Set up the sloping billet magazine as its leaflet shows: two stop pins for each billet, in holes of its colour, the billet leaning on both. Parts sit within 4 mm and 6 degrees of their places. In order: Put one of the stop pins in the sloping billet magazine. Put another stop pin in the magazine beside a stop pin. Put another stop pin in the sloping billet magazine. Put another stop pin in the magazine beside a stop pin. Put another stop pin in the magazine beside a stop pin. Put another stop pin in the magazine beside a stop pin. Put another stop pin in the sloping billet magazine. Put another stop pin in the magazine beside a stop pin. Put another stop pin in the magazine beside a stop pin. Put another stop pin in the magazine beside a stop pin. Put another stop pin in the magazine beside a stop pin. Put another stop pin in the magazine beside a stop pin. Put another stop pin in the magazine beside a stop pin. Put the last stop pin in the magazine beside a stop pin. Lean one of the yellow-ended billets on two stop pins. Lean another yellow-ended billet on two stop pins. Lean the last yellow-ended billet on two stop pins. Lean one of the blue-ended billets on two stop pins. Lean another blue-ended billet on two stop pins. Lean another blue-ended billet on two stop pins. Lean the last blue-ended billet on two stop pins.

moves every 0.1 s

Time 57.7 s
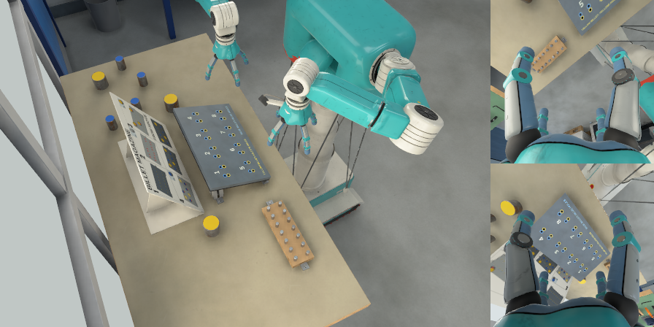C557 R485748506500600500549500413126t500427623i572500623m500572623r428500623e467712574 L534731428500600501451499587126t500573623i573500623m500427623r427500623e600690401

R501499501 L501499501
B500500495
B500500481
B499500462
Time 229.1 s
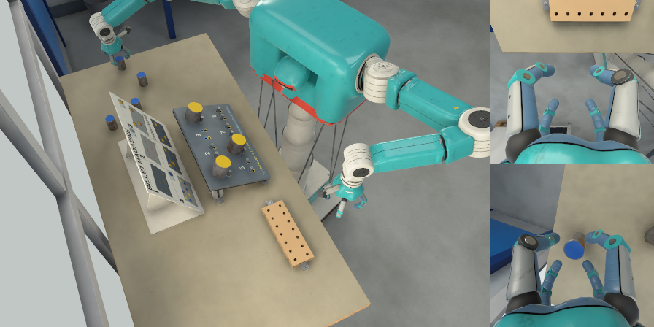C557 R367808587500596528491528404053t500467623i533500623m500533623r467500623e430726592 L572771395500600500406500535070t500542623i542500623m500458623r458500623e642698404

R501516500t500511500i488500500m500489500r512500500
R500513500t500511500m500489500
R501508500t500510500i489500500m500489500r511500500
Rt500508497i487500495m500487495r513500495
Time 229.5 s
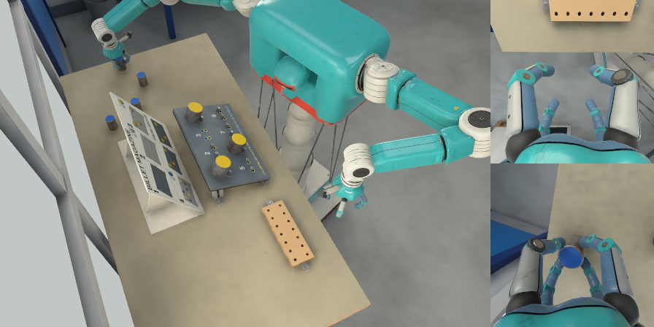C557 R367813587500596528491527404034t500477624i523500624m500524624r477500624e429730590 L572771395500600500406500535070t500542623i542500623m500458623r458500623e642698404

Rt500520489i472500484m500472484r528500483
Rt500530479i461500469m500460469r540500468
Rt500528482i463500472m500462472r538500471
Rt500527482i463500471m500461471r538500471
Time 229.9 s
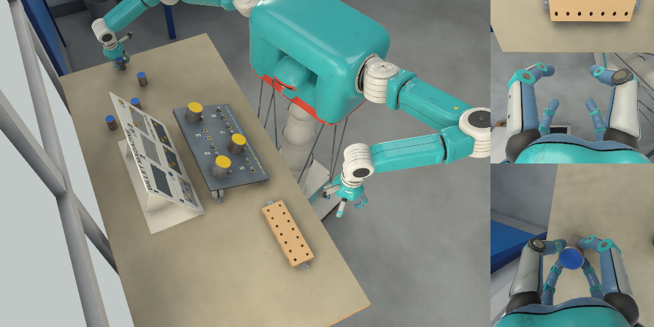C557 R367813586500596527491527404030t500479622i521500622m500523622r479500622e429730590 L572771395500600500406500535070t500542623i542500623m500458623r458500623e642698404

R500498501t500528480i461500468m500459468r540500468
R500493501t500529480m500459467r540500467e499492498
R502487501e500487502
R507480498e503485511
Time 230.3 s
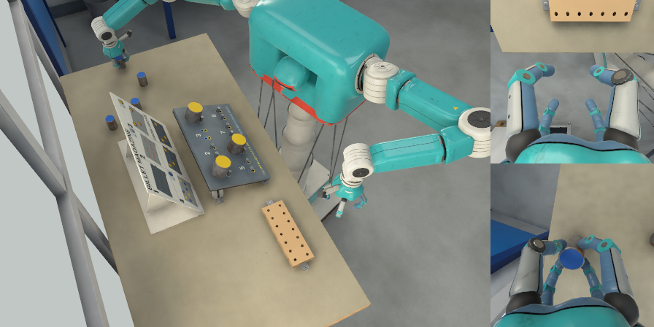C557 R367811587500596528491527404030t500480621i521500622m500523622r479500622e429727591 L572771395500600500406500535070t500542623i542500623m500458623r458500623e642698404

R514476494501501500500e506481516
R525473487502502501500e508474518
R535472480502502501500
R542476476502502501500
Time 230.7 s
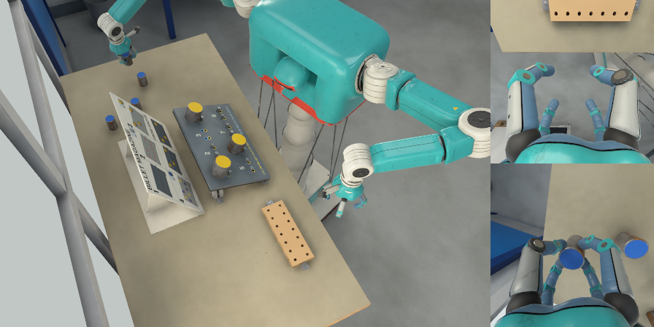C557 R380800580500595530488530405030t500480621i521500622m500523622r479500622e433717599 L572771395500600500406500535070t500542623i542500623m500458623r458500623e642699404

R543479474502502502500
R543483471502503502500
R542484469502503501500
R542485468501503502500
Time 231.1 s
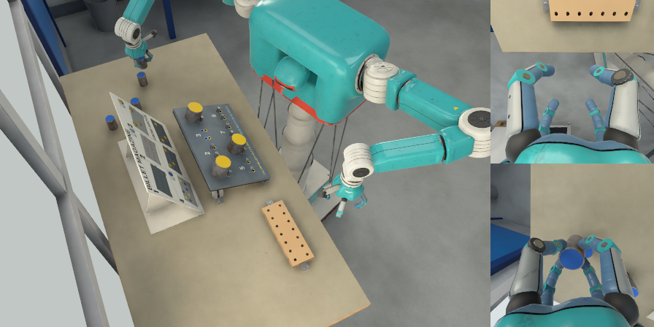C557 R398794567498594533484532407030t500480621i521500622m500523622r479500622e436711603 L572771395500600500406500535070t500542623i542500623m500458623r458500623e642699404

R542487468501503503500
R542488468500503503500
R542489467499503503500e495497490
R542489467499503503500e493497486
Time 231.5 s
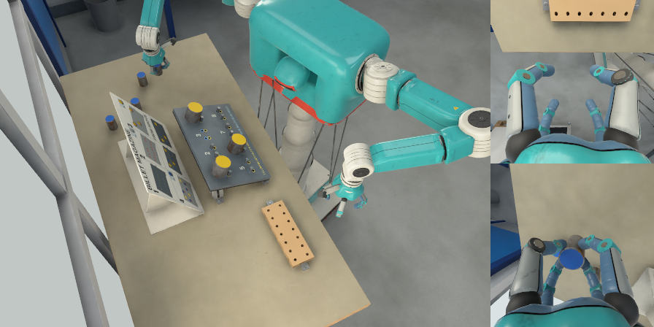C557 R417790553494594532478530407030t500480621i521500622m500523622r479500622e435710601 L572771395500600500406500535070t500542623i542500623m500458623r458500623e642699404

R542490466498504504500e491500482
R541491466497504504500
R541492467497503504500i461501468m500458466r540501467
R542492467496503505500
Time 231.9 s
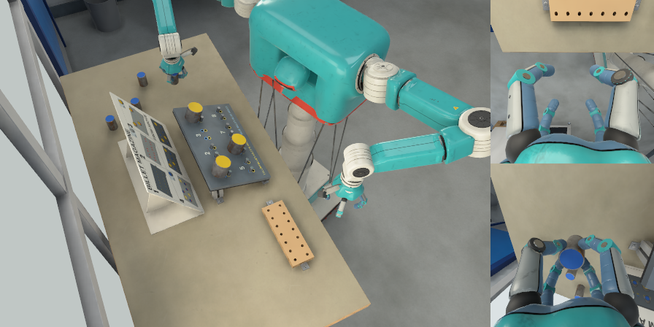C557 R435787538489595529471525407030t500480621i521500622m500523622r479500622e430711591 L572771396500600500406500535070t500542623i542500623m500458623r458500623e642698404

R542492468495503505500
R542494468494503504500
R543494468494503505500e491506455
R544495469494503505500e494506448
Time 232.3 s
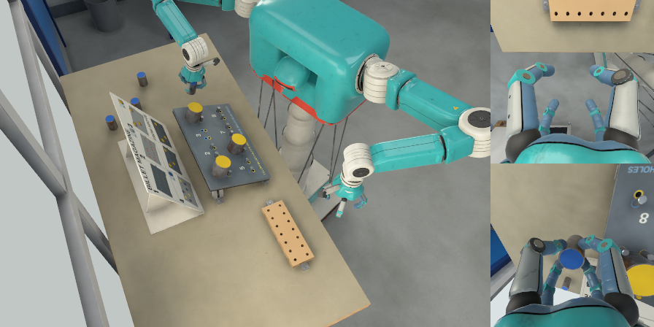C557 R454785524483596521466514407030t500480621i521500622m500523622r479500622e426714574 L572771396500600500406500535070t500542623i542500623m500458623r458500623e642699404

R544496469494503504500e498507444
R544499471494503504500
R542501475494502504500
R534502480496502503500
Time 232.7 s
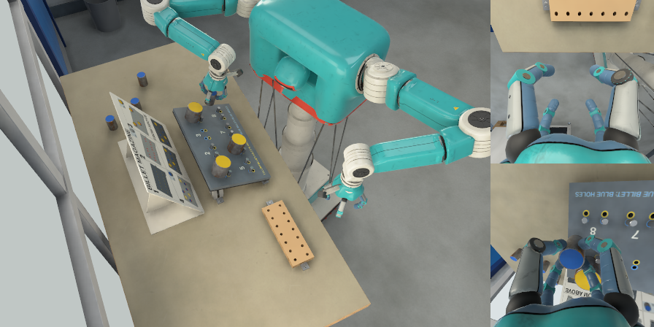C557 R472786511478597514462504407030t500480621i521500622m500523622r479500622e427718549 L572771395500600500406500535070t500542623i542500623m500458623r458500623e642698404

R525504486497502501500
R514505493t500528481i461501468r540501467
R506505497499500500500i461501468r540501467
R502502499i461501468r540501467
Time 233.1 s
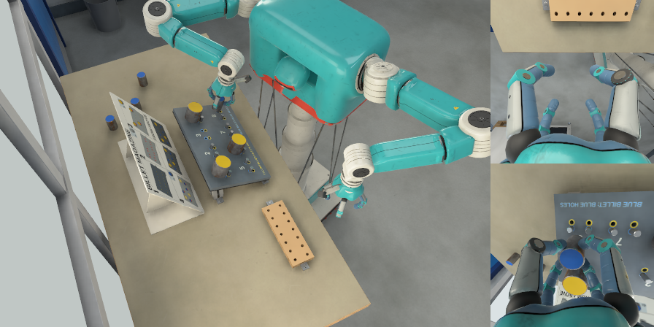C557 R477789508477597512461502408030t500480621i521500622m500523622r479500622e430722539 L572771395500600500406500535070t500542623i542500623m500458623r458500623e642698404

R502500499i461501468m500458465r540501467
Ri461501468r540501467
Ri461501468r540501467
Ri461502468r540501467
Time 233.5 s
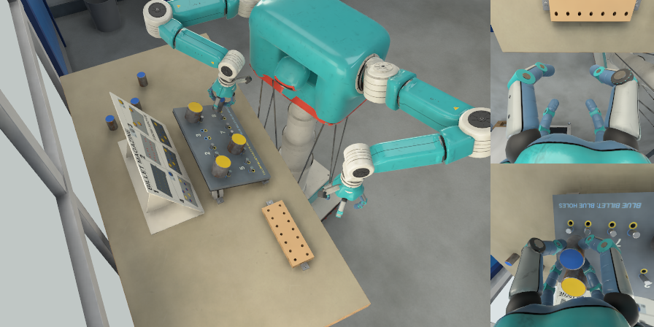C557 R478789508477597512461502408030t500480621i521500622m500523622r479500622e430722539 L572771395500600500406500535070t500542623i542500623m500458623r458500623e642698404

Ri461502468r540502467
Ri461502468r540502467
Ri461502468r540502467
Ri461502468r540502467
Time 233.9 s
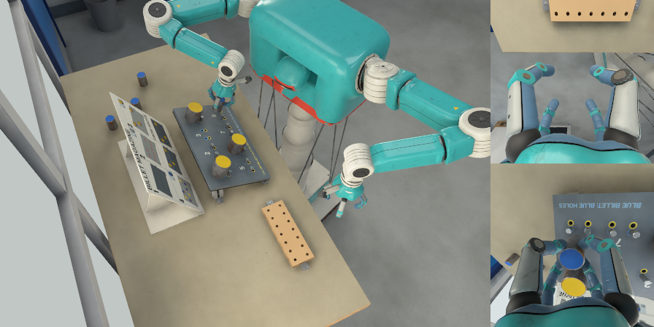C557 R478789508477597512461502408030t500480621i521500622m500523622r479500622e430722539 L572771395500600500406500535070t500542623i542500623m500458623r458500623e642698404

R500500501498499501500i461502468r540502467
R500504501496498501500i461502468r540502467
R500506502495498500500i461502468r540502467
R499506501495499500500i461502468r540502467
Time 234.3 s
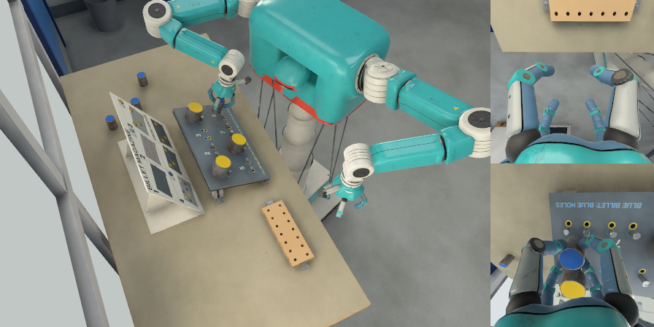C557 R477792508477597506463497407030t500480621i521500622m500523622r479500622e429724541 L572771395500600500406500535070t500542623i542500623m500458623r458500623e642698404

R498507501496499500500i461502468r540502467
R498509500i461502468r540502467
R499509500i461502468r540502467
R501507500i461502468r540502467
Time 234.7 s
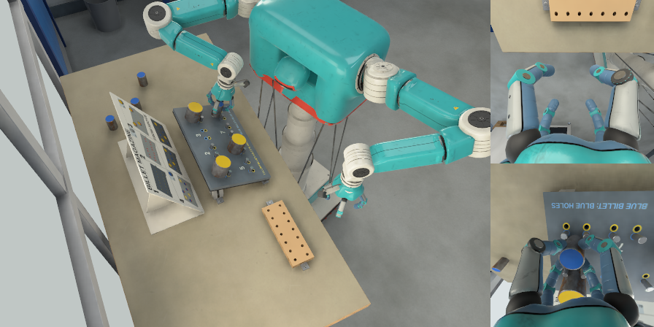C557 R476797508477597503464494407030t500480621i521500622m500523622r479500622e429727543 L572771395500600500406500535070t500542623i542500623m500458623r458500623e642698404

R503504501i461502468r540502467
R505503502t500522487i468502478m500465476r533502477
R504500502t500508497i487501495m500486495r513501495
Rt500499500i501500500m500501500r499500500
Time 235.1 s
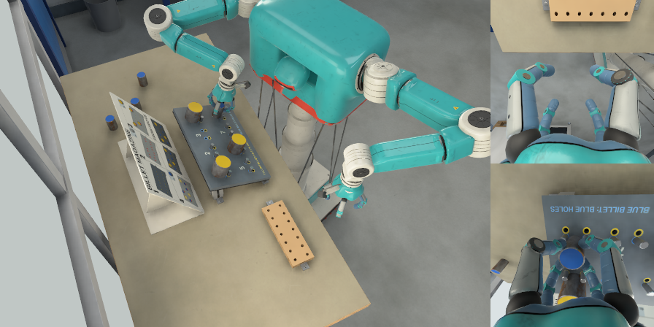C557 R477798508476597503464494407032t500479622i522500623m500524623r478500622e429729542 L572771395500600500406500535070t500542623i542500623m500458623r458500623e642698404

Rt500498500i502500500m500502500r498500500
Rt500497500i502500500m500502500r498500500
Rt500497500i503500500m500503500r497500500
Rt500493500i507500500m500506500r493500500
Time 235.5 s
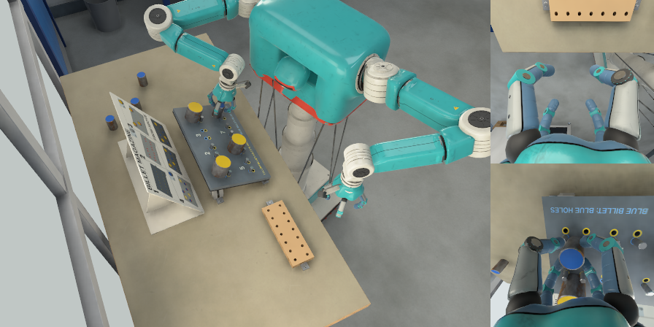C557 R477798508477597503464494407039t500475622i525500623m500527623r474500623e429729542 L572771395500600500406500535070t500542623i542500623m500458623r458500623e642698404

Rt500494501m500506500r493500500
Rt500495501i505500500m500503500
hold
hold
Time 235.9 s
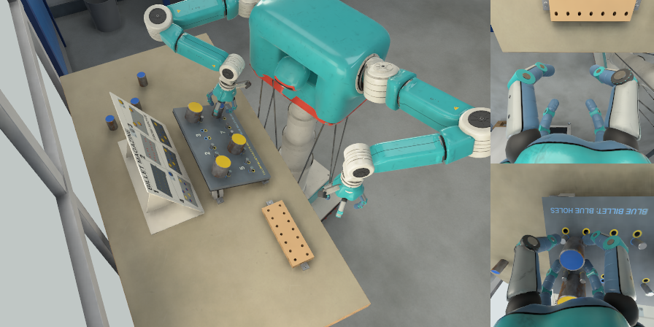C557 R477798508477597503464494407049t500469623i531500623m500532623r468500623e429729542 L572771395500600500406500535070t500542623i542500623m500458623r458500623e642698404

Rt500499500
hold
Ri501500500
hold
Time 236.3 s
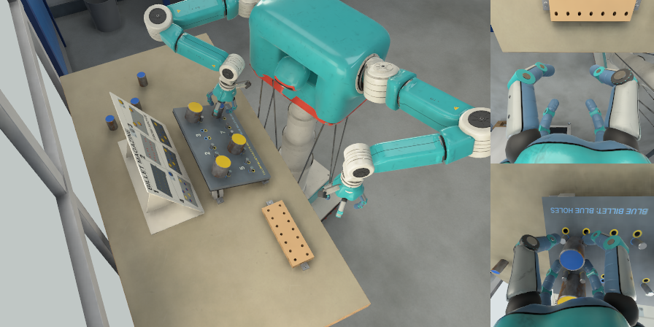C557 R477798508477597503464494407050t500468623i531500623m500532623r468500623e429729542 L572771395500600500406500535070t500542623i542500623m500458623r458500623e642698404

R501497501
R504489502
R506482503
R505482503
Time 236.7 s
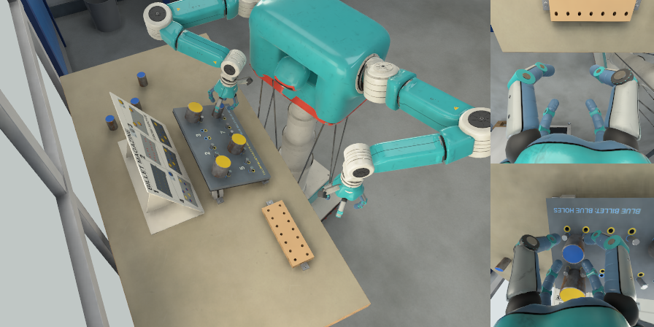C557 R479793509477597503464494407050t500468623i532500623m500532623r468500623e429727541 L572771395500600500406500535070t500542623i542500623m500458623r458500623e642698404

R501486503t500498500i502500500m500502500r498500500
R497489502
R494491501
R497492499499498499500e499522512
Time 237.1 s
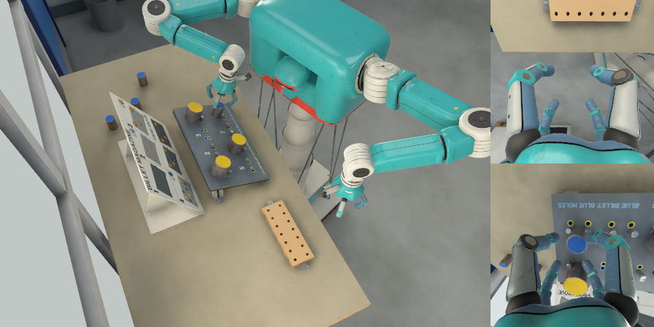C557 R477789509477597503464494407053t500467623i533500623m500533623r466500623e428723543 L572771395500600500406500535070t500542623i542500623m500458623r458500623e642698404

R498492499e502562519
R492493504500501500500e508575523
R489493505500502500500e508549519
R491492503e503519512
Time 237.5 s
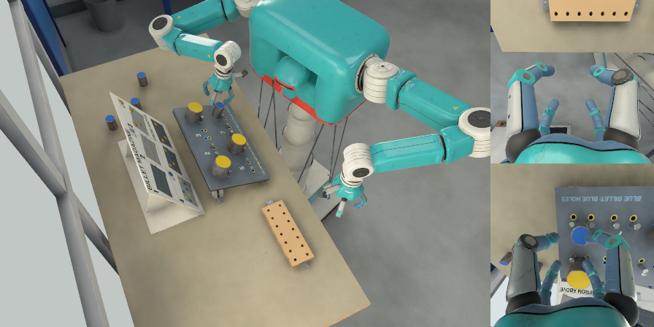C557 R474786510478598502464494407054t500466623i534500623m500533623r466500623e430747552 L572771396500600500406500535070t500542623i542500623m500458623r458500623e642699404

R480488504499500500500e495496524
R462484508498500499500e487467546
R450485511497500499500e488450558
R447488511497500498500
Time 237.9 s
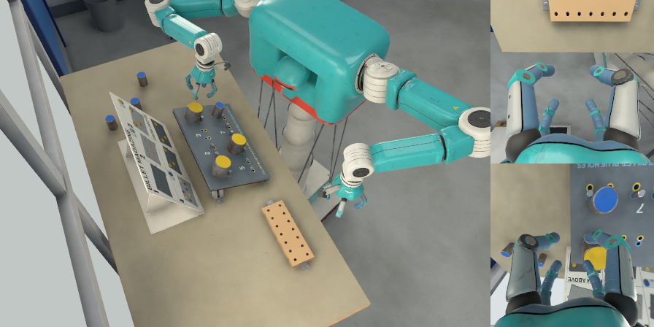C557 R457780513480598499464492407054t500466623i534500623m500533623r466500623e426736569 L572771396500600500406500535070t500542623i542500623m500458623r458500623e642698404

R447493510497499498500
R446499510497499498500
R445504510497499498500
R445507508497500498500
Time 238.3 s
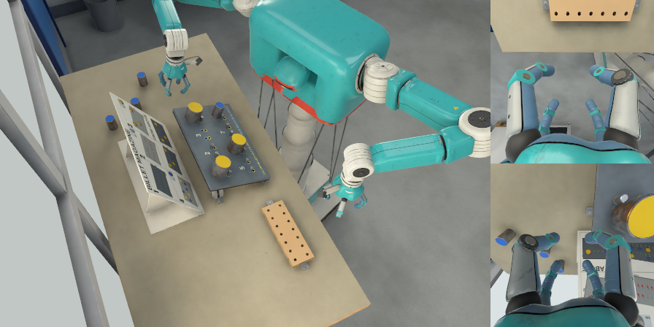C557 R433781517484598495464489407054t500466623i534500623m500533623r466500623e429727590 L572771396500600500406500535070t500542623i542500623m500458623r458500623e642698404

R447509506498500499500
R447511504498499499500
R447514502499499499500
R447516499499499499500
